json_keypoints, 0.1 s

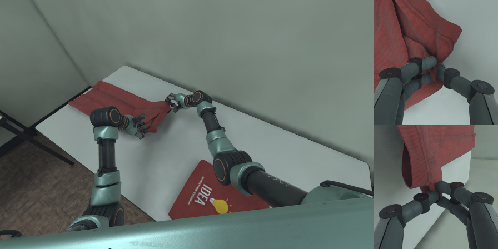R 706 30 112, 53 64 -56, 35 44 83, 0, tips 0 -4 141, 12 8 145, -12 7 144. L 541 166 110, 35 -28 -89, -92 -29 -27, 0, tips 0 7 142, 12 -7 144, -12 -8 145. Base. Head -6 54. Camera 126 -7 710, 58 -6 -81, -10 -100 0
{"right": {"points": [642.2, -46.0, 179.0, 702.8, 26.0, 103.8, 709.7, 34.7, 120.5], "thumb": [0.0, -4.1, 141.5], "index": [11.5, 8.2, 144.7], "middle": [-11.5, 7.2, 144.4]}, "left": {"points": [498.5, 199.8, 217.3, 531.4, 162.8, 107.6, 549.7, 168.6, 112.9], "thumb": [0.0, 6.6, 142.1], "index": [11.5, -6.9, 144.4], "middle": [-11.5, -7.6, 144.6]}, "base": [0.0, 0.0, 0.000], "head": [-0.099, 0.950]}

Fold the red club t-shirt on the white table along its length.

{"right": {"points": [639.0, -52.7, 198.3, 696.8, 20.6, 122.3, 704.2, 29.2, 138.9], "thumb": [0.0, 16.8, 128.4], "index": [11.5, -10.2, 135.2], "middle": [-11.5, -10.4, 135.0]}, "left": {"points": [492.1, 201.9, 233.5, 527.5, 161.9, 125.6, 545.6, 168.6, 130.9], "thumb": [0.0, -15.2, 128.4], "index": [11.5, 10.1, 135.7], "middle": [-11.5, 11.4, 135.1]}, "base": [-0.1, -0.1, 0.000]}
